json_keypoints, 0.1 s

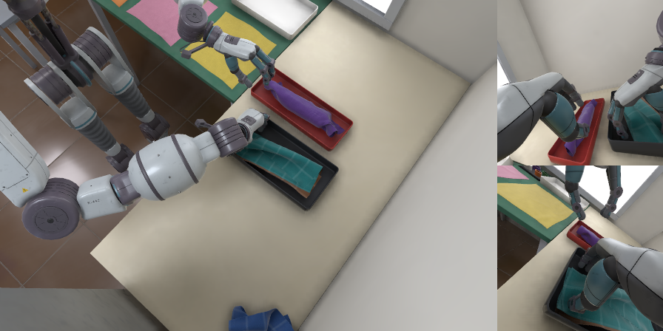R 485 204 28, -1 1 -100, -4 100 1, 76, tips 21 9 153, 30 105 155, 5 105 154. L 418 328 135, 59 0 -81, -73 -41 -54, 44, tips 22 -26 153, 30 -90 155, 6 -91 154. Base. Camera 784 -165 1047, -22 27 -94, 78 63 0
{"right": {"points": [485.5, 202.2, 148.4, 486.8, 155.7, 27.8, 482.6, 251.4, 28.9], "thumb": [21.3, 8.8, 153.0], "index": [30.1, 105.0, 154.7], "middle": [5.4, 105.2, 154.4]}, "left": {"points": [346.5, 328.8, 231.2, 394.1, 315.1, 117.3, 441.4, 341.7, 152.0], "thumb": [21.7, -25.8, 152.7], "index": [30.1, -90.4, 154.6], "middle": [5.7, -90.9, 154.4]}, "base": [0.0, 0.0, 0.000]}

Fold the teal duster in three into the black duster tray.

{"right": {"points": [485.5, 202.0, 150.3, 486.8, 156.3, 29.7, 482.6, 250.8, 31.0], "thumb": [21.3, 10.7, 153.1], "index": [30.0, 104.9, 154.7], "middle": [5.5, 105.1, 154.4]}, "left": {"points": [346.6, 328.8, 231.2, 394.1, 315.1, 117.2, 441.4, 341.7, 151.9], "thumb": [21.8, -25.6, 152.7], "index": [30.1, -90.0, 154.5], "middle": [5.8, -90.9, 154.3]}, "base": [0.0, 0.1, 0.000]}
